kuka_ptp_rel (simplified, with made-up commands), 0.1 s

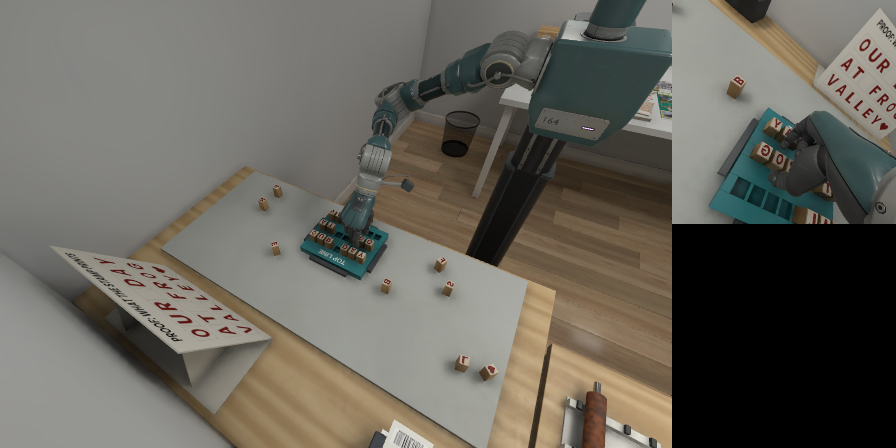R joints -13 57 3 115 43 -60 24, 443 -349 889, -4 1 -100, 100 -2 -4, 21, tips 15 20 125, 15 70 126, 7 43 66, -10 42 59, -22 40 52. Torso joints 766. Base. Camera 947 -89 1572, -56 -38 -74, -52 85 -4

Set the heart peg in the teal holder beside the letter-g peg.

PTP_REL {A1 0.62, A2 0.74, A3 0.50, A4 0.93, A5 0.84, A6 -1.35, A7 0.56}
GRIP(28.2)
SET_thumb({thumb_x -0.5, thumb_y 2.0, thumb_z -1.0})
SET_index({index_x 0.3, index_y -0.8, index_z -1.0})
SET_middle({middle_x 0.0, middle_y -0.2, middle_z 1.1})
SET_ring({ring_x 0.0, ring_y 1.1, ring_z -1.0})
SET_little({little_x 0.8, little_y -0.2, little_z 2.6})
